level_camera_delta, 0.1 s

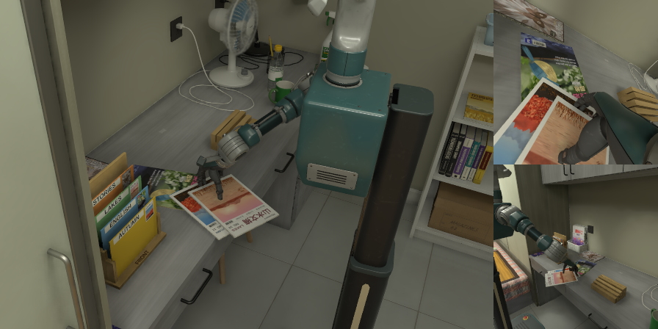R -59 1028 1290, 5 99 -10, -60 11 79, 88, tips 15 -5 124, 24 98 125, 6 99 125, -10 40 66, -22 39 60. Base. Camera 1808, 3 58 81, 100 -6 0

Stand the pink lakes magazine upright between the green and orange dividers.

R500494500t500500500i500500500m500500500r500500499l500500500 B500500500
